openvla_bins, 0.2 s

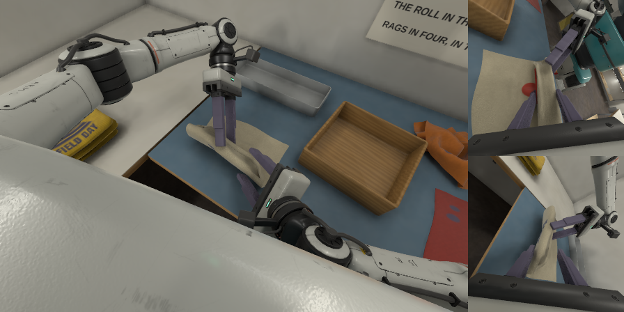R 36 23 497, -30 -42 86, 40 -87 -29, 60. L -21 -39 543, 4 99 12, -40 12 -91, 52. Base. Head 22 58. Camera 509, 0 -53 -85

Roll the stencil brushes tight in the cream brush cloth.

126 125 135 128 128 128 120 128 128 128 128 128 128 100 128 128 128 128 128
